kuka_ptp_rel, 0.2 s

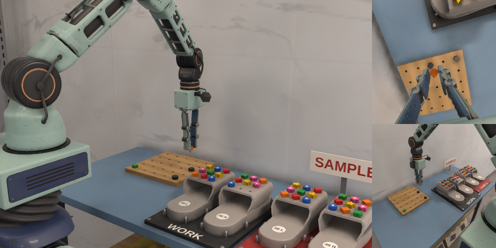R joints 15 45 18 91 -18 46 99, 576 -31 123, 0 -1 -100, -100 -1 0, 22. Torso joints 418. Base. Camera -497 -849 536, 76 60 -25, 61 -79 -1

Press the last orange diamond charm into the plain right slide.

PTP_REL {A1 6.28, A2 -2.54, A3 1.56, A4 4.29, A5 -1.03, A6 -1.28, A7 -3.27}
GRIP(12.6)
